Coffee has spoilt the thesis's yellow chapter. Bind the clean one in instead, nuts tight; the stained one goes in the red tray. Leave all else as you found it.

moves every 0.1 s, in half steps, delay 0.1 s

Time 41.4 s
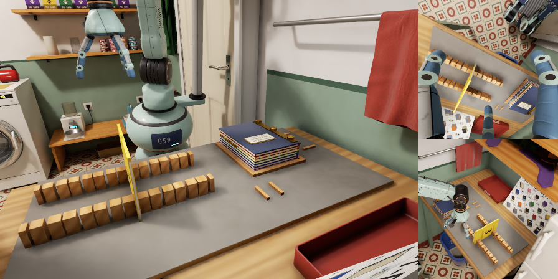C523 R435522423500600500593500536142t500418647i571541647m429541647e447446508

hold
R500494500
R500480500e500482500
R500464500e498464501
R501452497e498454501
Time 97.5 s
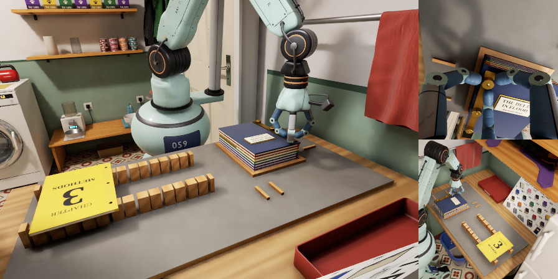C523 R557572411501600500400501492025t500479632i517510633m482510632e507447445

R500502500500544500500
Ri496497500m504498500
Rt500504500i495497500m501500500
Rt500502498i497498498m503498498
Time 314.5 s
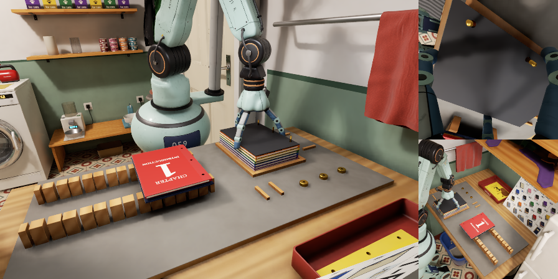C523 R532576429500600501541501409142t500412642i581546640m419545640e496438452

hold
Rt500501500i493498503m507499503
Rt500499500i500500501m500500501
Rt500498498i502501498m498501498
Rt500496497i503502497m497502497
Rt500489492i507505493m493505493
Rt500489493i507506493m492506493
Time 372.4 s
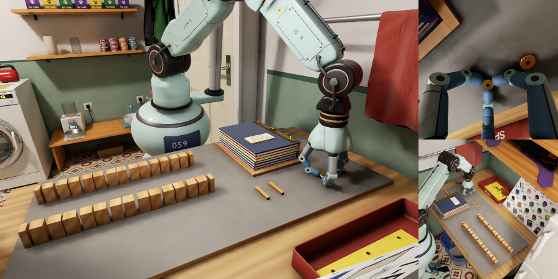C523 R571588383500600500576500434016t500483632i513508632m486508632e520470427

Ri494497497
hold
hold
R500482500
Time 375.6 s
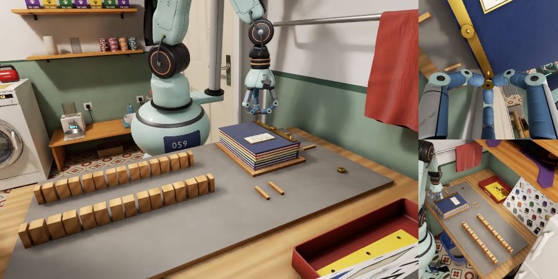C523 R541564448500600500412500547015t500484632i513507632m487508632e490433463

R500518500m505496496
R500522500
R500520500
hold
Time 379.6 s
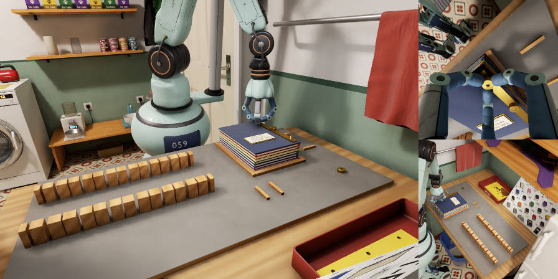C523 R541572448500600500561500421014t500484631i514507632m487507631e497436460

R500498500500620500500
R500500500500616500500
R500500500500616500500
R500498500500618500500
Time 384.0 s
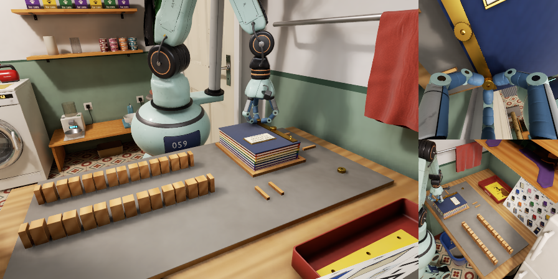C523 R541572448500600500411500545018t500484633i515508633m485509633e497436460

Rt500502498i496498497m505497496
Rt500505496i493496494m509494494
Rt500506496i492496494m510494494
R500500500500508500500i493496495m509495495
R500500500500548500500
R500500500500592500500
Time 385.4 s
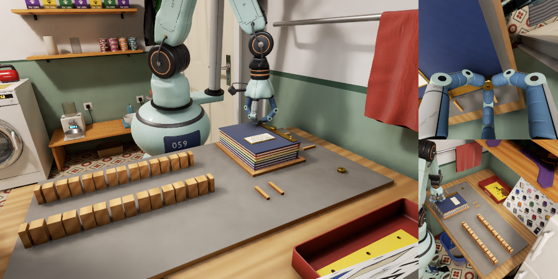C523 R541572448500600500556500583014t500485632i513507632m487508632e497436460

R501500497500618500500
R501500497502618499500
R499500498502622499500
R499500498500620500500
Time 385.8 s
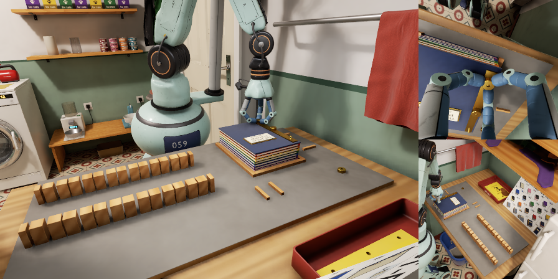C523 R541572448500600500600500509014t500485632i513507632m487508632e497436460

R499500498500618500500
R499500498500620500500
R499500498500618500500
R499500498500618500500
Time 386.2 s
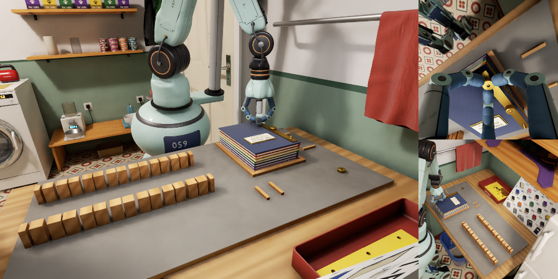C523 R541572448500600500569500428014t500485632i513507632m487508632e497436460

R499500498500618500500
R499500498502620499500
R499500498502620499500
R499500498500618500500
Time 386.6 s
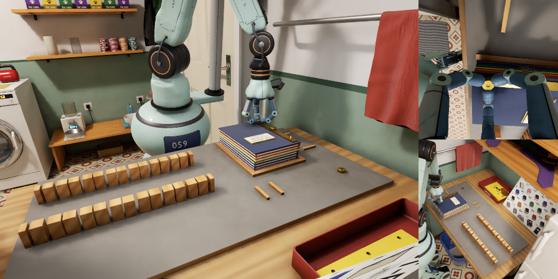C523 R541572448500600500487500401014t500485632i513507632m487507632e497436460

R500500500500618500500
R500500500500618500500
R500500500500618500500
R500500500500610500500
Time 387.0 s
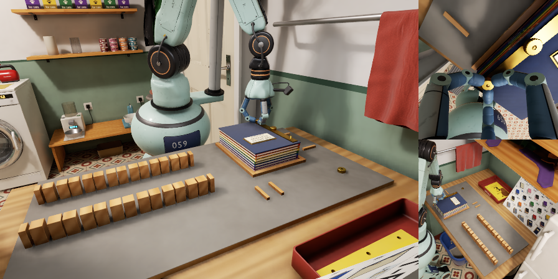C523 R541572448500600500415500448014t500485632i513507632m487507632e497436460

R500500500500570500500
R500500500500526500500
Ri491496494m508494494
Rt500505497i493497496m506495496
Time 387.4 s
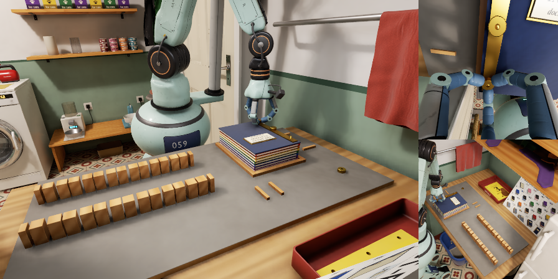C523 R541573448500600500400500499014t500485632i513507632m487507632e497436460

Rt500504498i495498497m505496497
R500498500500502500500t500501499i498499499m502499499
R500496500500496500500t500499500i501500500m500501500
R500498500500452500500t500497500i502501500m498501500
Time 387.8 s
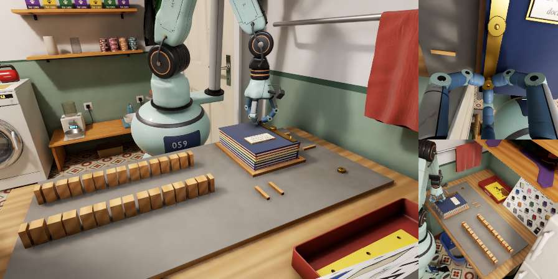C523 R541572448500600500400500499015t500484632i513507632m486508633e497436460

R500498500500406500500t500496499i503502499m497502499
R500498500500388500500
R500500500500380500500t500499500i502501500
R500502500500382500500t500500501i501501501
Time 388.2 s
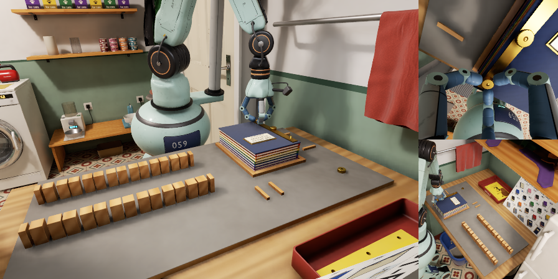C523 R541572448500600500417500445022t500480632i516508632m484509632e496436460

R500500500500382500500t500500501i501501501m499500501
R500500500500380500500
R500500500500380500500
R500500500500380500500
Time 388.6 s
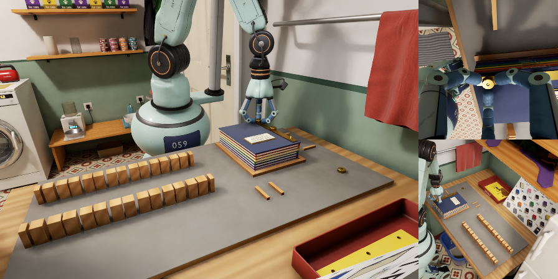C523 R541572448500600500490500400024t500480633i517509632m482510633e496436460

R500500500500382500500
R500500500500382500500
R500500500500380500500
R499500498500382500500
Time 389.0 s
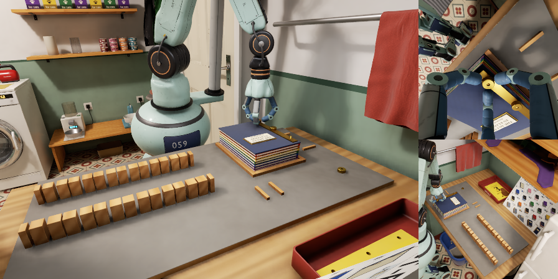C523 R541572448500600500572500431024t500480633i517510632m482510633e496436460

R499500498500384500500
R500500500500380500500
R501500502500378500500
R500500500500382500500
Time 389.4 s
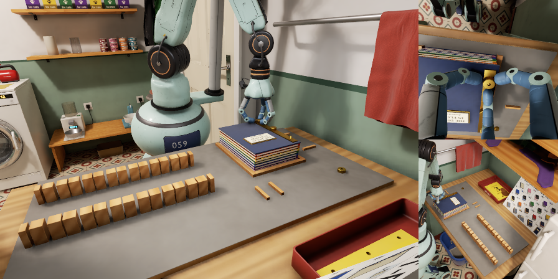C523 R541572448500600500599500513024t500480633i517510632m482510633e496436460

R500500500500380500500
R500500500500382500500
R500500500500382500500
R500500500500380500500
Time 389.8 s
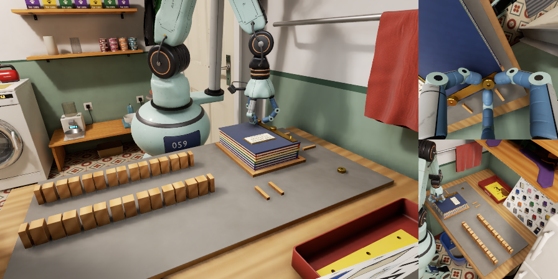C523 R541572448500600500552500585024t500480633i517510632m482510633e496436460

R500500500500382500500
R500500500500382500500
R500500500499382498500
R500500500499382498500
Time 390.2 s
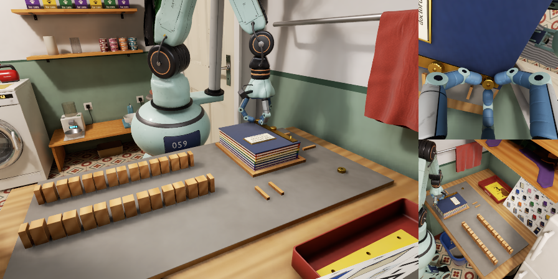C523 R541572448500600500465500594024t500480633i517510632m482510633e496436460

R500502500500390500500t500505500i496498500m505498500
R500502500500430500500
R500500500500474500500t500505500i496498500m505498500
Rt500499500i496498500m501500500
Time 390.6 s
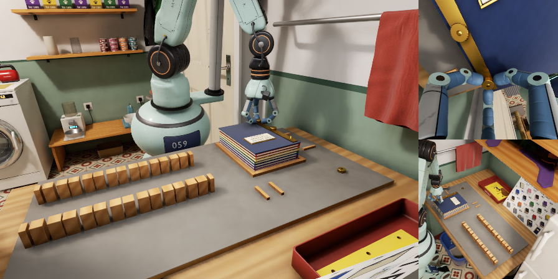C523 R541572448500600500411500546018t500483633i515508633m485509633e497436460

Rt500500499i499500499m502499499
Rt500504497i495497497m506497496
Rt500508496i492495494m510494493
Rt500506497i492496495m509495494
R500500500500508500500i493496495
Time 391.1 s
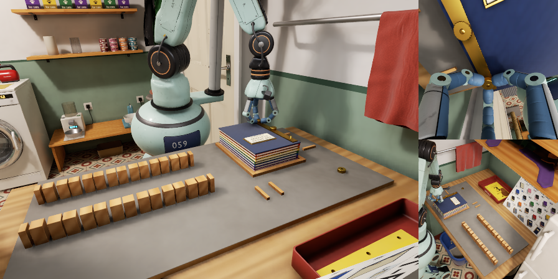C523 R541572448500600500411500545015t500485632i513507632m486508633e497436460

R500500500500550500500t500505497
R500500500500594500500
R500500500500614500500i492496495m508494494
R500500500500618500500t500506496i491496494m509494493
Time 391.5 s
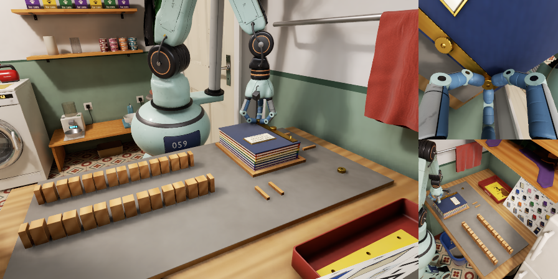C523 R541572448500600500440500580015t500485632i513507632m487508633e497436460

R500500500500620500500t500507495i490495493m510493492
R499500498500620500500m511493492
R499498498500618500500
R500498500500620500500
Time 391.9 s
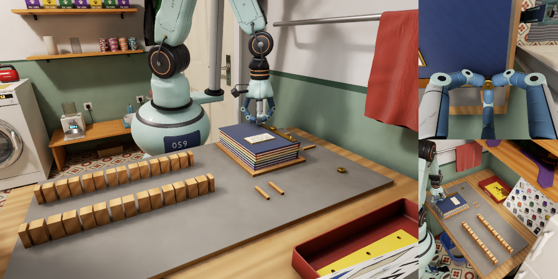C523 R541572448500600500525500597014t500485632i513507632m487508632e497436460

R500500500501620502500
R499500498501620502500
R499500498500618500500
R499500498499620498500
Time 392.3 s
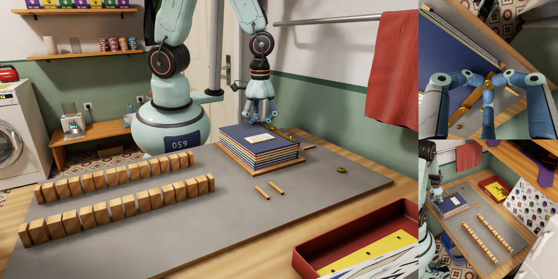C523 R541572448499600500591501541014t500485632i513507632m487508632e497436460

R499500498500618500500t500507496i489494492
R499500498502620499500
R499500498502618499500
R499500498500618500500
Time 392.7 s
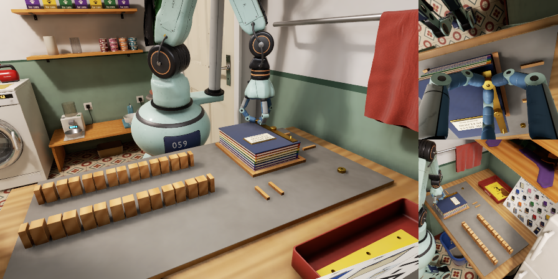C523 R541573448500600500589500455014t500485632i513507632m487508632e497436460

R499500498500620500500
R500500500500618500500
R500500500500618500500
R499500498500618500500
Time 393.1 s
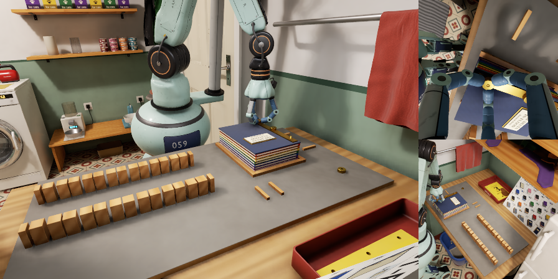C523 R541573448500600500521500402014t500485632i513507632m487508632e497436460

R499500498500620500500
R500500500500618500500
R500500500500620500500
R500500500500618500500
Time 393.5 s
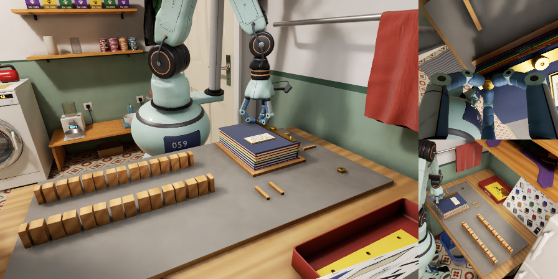C523 R541573448500600500437500423014t500485632i513507632m487507632e497436460

R500500500500618500500
R500500500500610500500
R500500500500570500500
hold
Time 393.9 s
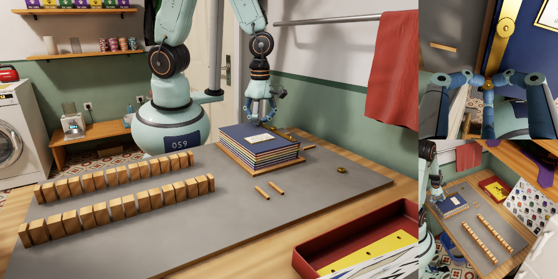C523 R541573448500600500400500493014t500485632i513507632m487508632e497436460

Rt500506496i491496493m508493494
Rt500505498i492497495m506494496
Rt500504498i494497496m505496497
R500498500500502500500t500501499i498499499m502499499
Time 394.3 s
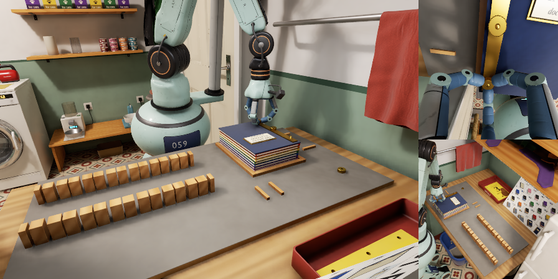C523 R541573448500600500400500498014t500485632i513507632m487507632e497436460

R500496500500496500500t500499500i501500500m500501500
R500496500500454500500t500497500i503501500m498502500
R500498500500408500500t500496499i503502499m497502499
R500498500499386498500
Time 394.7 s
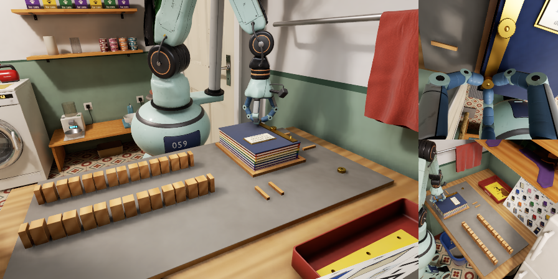C523 R541572448500600500403500475019t500482633i515508632m485509633e496436460

R500500500499382498500t500499500i502501500
R500500500500380500500i501501501
R500500500500382500500t500500501i501501501
R500500500500380500500m499500501
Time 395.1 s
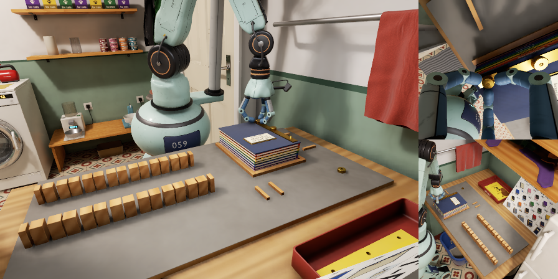C523 R541572448500600500459500409023t500480632i517509632m483510632e496436460

R500500500500382500500
R500500500500380500500
R499500498500380500500
R499500498500382500500
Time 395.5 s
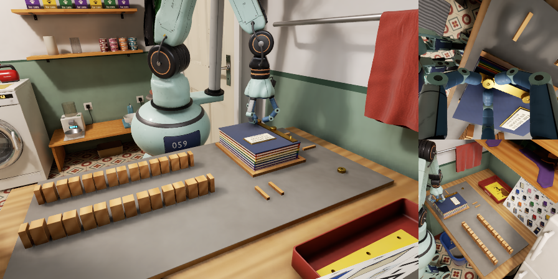C523 R541572448500600500545500410024t500480633i517510632m482510633e496436460

R500500500500380500500
R501500502500382500500
R500500500500382500500
R500500500500380500500
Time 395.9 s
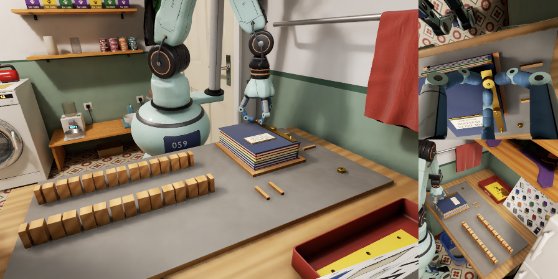C523 R541572448500600500598500480024t500480633i517510632m482510633e496436460

R500500500500382500500
R500500500500382500500
R500500500500382500500
R500500500500382500500
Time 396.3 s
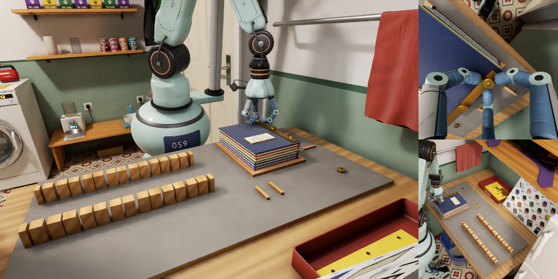C523 R541572448500600500577500563024t500480633i517510632m482510633e496436460

R500500500499382498500
R500500500499380498500
R500500500500380500500
R500500500498380501500
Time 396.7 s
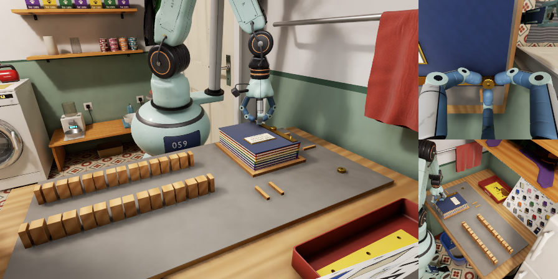C523 R541572448500600500499500600024t500480633i517510632m482510633e496436460

R500500500500382500500
R500502500500382500500
R500504500500388500500t500505500i496498501m505498500
R500502500500430500500
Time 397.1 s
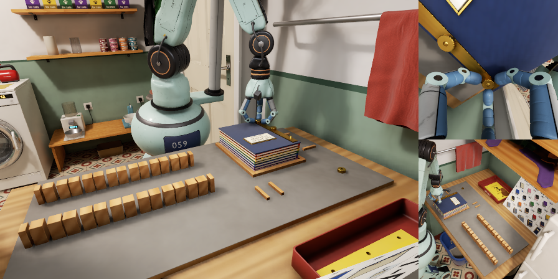C523 R541572448500600500422500562024t500480633i517510632m482510633e496436460

R500500500499476498500t500505500i496498500m505498500
Rt500499500i495497500m501500500
R500500500500500500500t500500499i498499499m501499499
Rt500505496i492496495m508495495
Rt500511493i487493489m514492489
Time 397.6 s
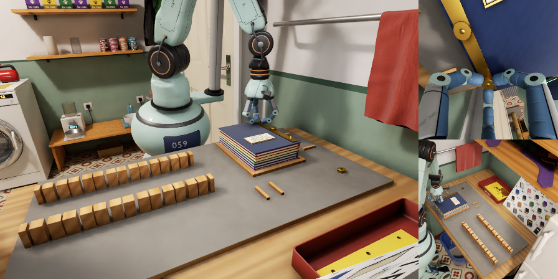C523 R541572448500600500411500545017t500483633i514508634m485508633e496436460

Rt500510494i488493490m513493490
R500500500500508500500m512493491
R500498500500550500500t500508495
R500498500500594500500
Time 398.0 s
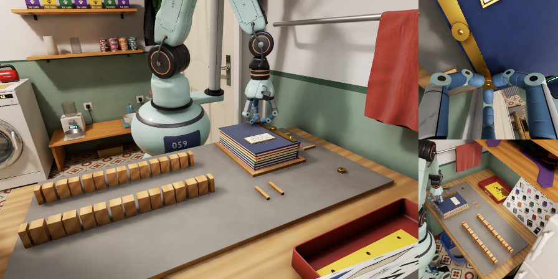C523 R541572448500600500414500552014t500485632i513507632m487508632e497436460

R500500500500614500500t500509495i488493491m513492491
R500500500500618500500t500510493i486492489m514491489
R499500498500618500500t500511493i484491488m516490488
R499500498500618500500t500512492i484491487m516490487
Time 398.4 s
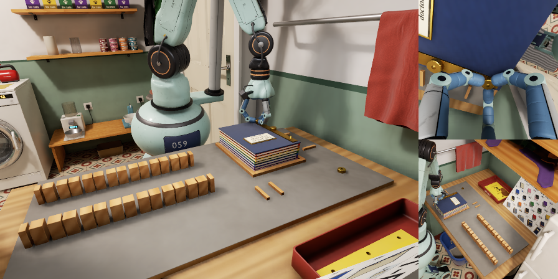C523 R541572448500600500481500598014t500485632i513507632m487508632e497436460

R499500498500620500500
R500500500500618500500
R500500500502618499500
R499500498502618499500
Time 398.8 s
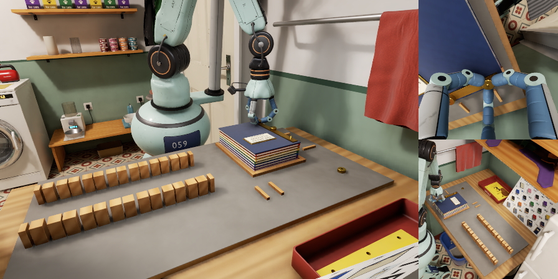C523 R541573448500600499565500576014t500485632i513507632m487508632e497436460

R499500498501618502500
R500500500501620502500
R500500500500618500500
R499500498500620500500
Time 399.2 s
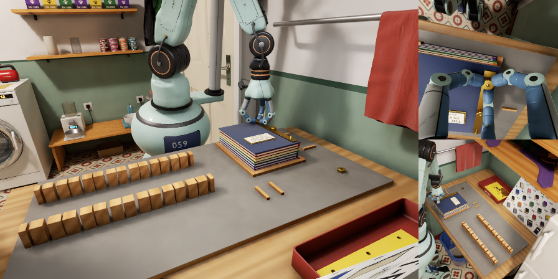C523 R541573448500600500600500497014t500485632i513507632m487508632e497436460

R499500498500618500500
R500500500500620500500
R500500500500618500500
R500500500500620500500
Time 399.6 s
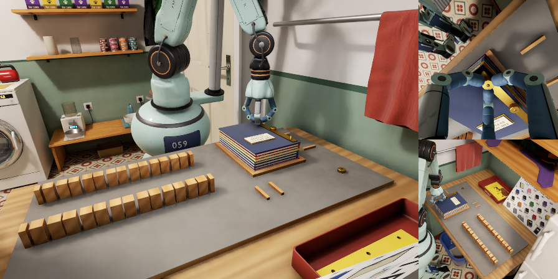C523 R541573448500600500560500420014t500485632i513507632m487508632e497436460

R500500500500618500500
R500500500500620500500
R500500500500620500500
R500500500500618500500
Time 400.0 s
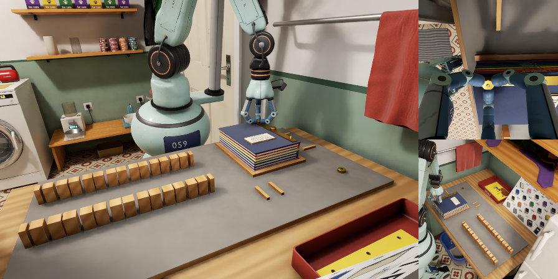C523 R541573448499600500476500403014t500485632i513507632m487508632e497436460

R500500500500618500500t500510494i485492489m514490489
R500500500500620500500t500511493i484492488m515489488
R500500500500618500500t500512492i483491486m516489486
R500500500500612500500t500510493i485492488m514490488
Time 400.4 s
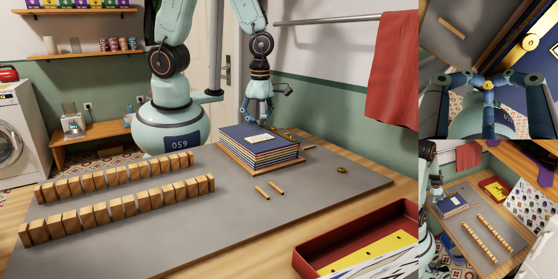C523 R541573448500600500410500457014t500485632i513507632m487508632e497436460

R500500500500570500500t500512492i483491487m516489486
R500500500500524500500t500510493i485493488m514490488
Rt500508495i487494491m512491491
Rt500510494i485493490m513490489
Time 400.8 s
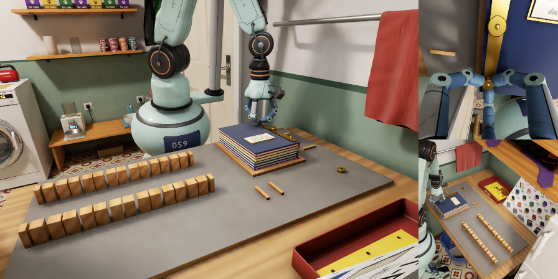C523 R541573448500600500400500499014t500485632i513507632m487508632e497436460

Rt500508495i488494492m511492492
Rt500503498i496498497m504497497
Rt500499500i501500500m499500500
Rt500497500i503502500m497502500
Rt500495500i504503500m496502500
Rt500492501i506504500m494503500
Rt500495500
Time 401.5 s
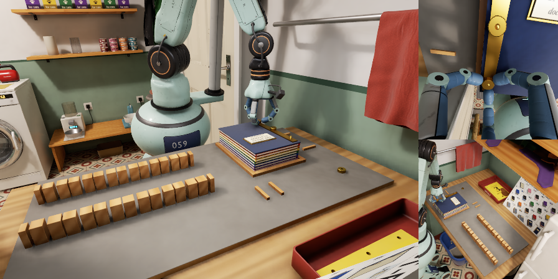C523 R541573448500600500400500498022t500481632i516509632m484510632e497436460

hold
hold
hold
R500496500
R500480500i499500500
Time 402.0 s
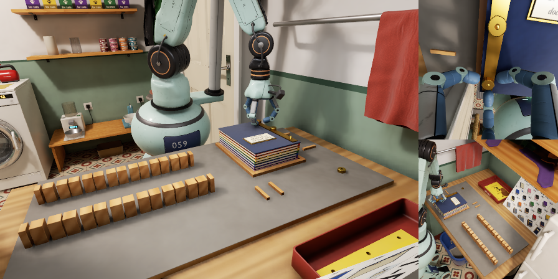C523 R541573448500600500400500498031t500477632i520511633m480512632e497436460

R506464493500494500500
R523464472500464500500
R543476444500430500500
R559488425500408500500
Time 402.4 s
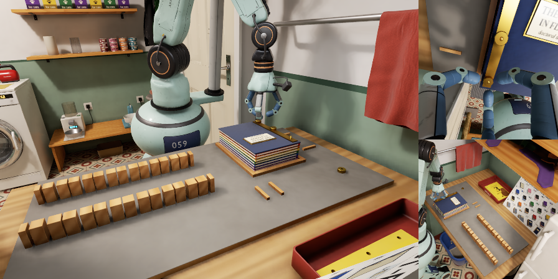C523 R544566444500600500402500479030t500477632i520511633m480512633e493434461

R565496419498398501500
R568500415498392501500
R568502415499392498500
R568502415499392498500
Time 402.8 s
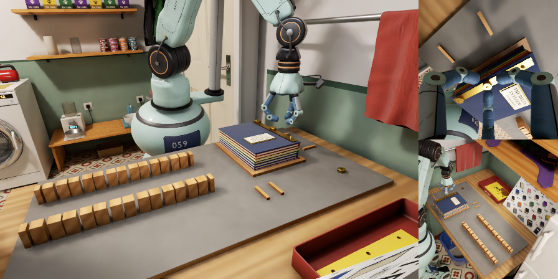C523 R558565425499600500444500417030t500477632i520511633m480512633e502440454

R566500416499392498500
R568500415499392498500
R568500415497392499500
R568502415497390499500
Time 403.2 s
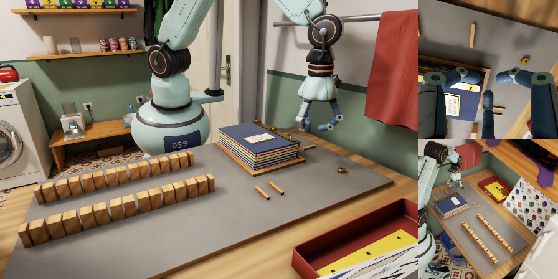C523 R572565407500600501521501402030t500477632i520511633m480512633e512450445

R563508419499394498500
R549530438499418498500
R533552457499446498500
R517556478497474499500
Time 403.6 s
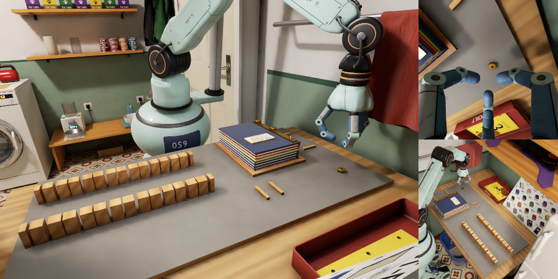C523 R584569391500600501578501437030t500477632i520511633m480512633e521463436

R506546493
R501526502
hold
hold
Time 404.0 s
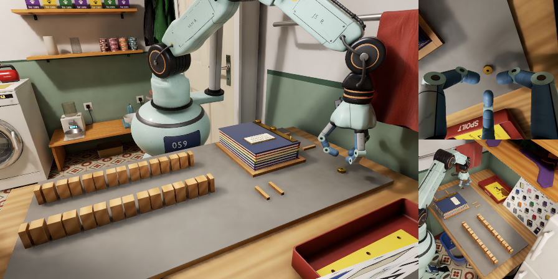C523 R585577390500600500582500443030t500477632i520511633m480512633e525470433

R500500500
R500504500
R498518501
R498532501
